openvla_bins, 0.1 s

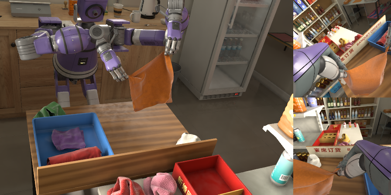R -97 -93 1351, 46 69 56, 19 54 -82, 0, tips 14 43 124, 21 50 126, 4 48 126, -13 47 122. L 94 -208 1379, -19 84 51, -13 -54 83, 0, tips 15 -43 125, 21 -53 126, 4 -47 125, -12 -47 121. Base. Camera 927, 16 -84 -52

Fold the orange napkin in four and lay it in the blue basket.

130 132 132 132 129 119 0 128 128 128 128 128 128 128 128 128 128 128 128 126 126 126 127 133 124 0 128 128 128 128 128 128 128 128 128 128 128 128 128 128 128
